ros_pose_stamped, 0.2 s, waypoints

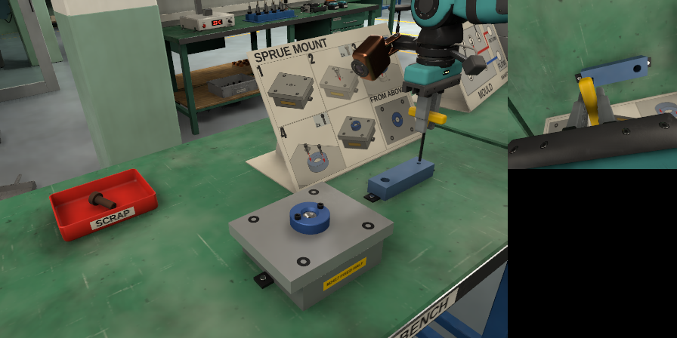R 624 -266 118, -1 0 -100, 33 94 0, 15. Camera 457 479 422, 56 -68 -48, -79 -60 -7
pose: {position: {x: 0.6243, y: -0.2661, z: 0.1178}, orientation: {x: -0.167, y: -0.986, z: -0.001, w: 0.003}}
gripper: {position: 0.0151}

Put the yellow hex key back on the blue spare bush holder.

pose: {position: {x: 0.6247, y: -0.2658, z: 0.1114}, orientation: {x: -0.167, y: -0.986, z: -0.001, w: 0.003}}
gripper: {position: 0.0000}
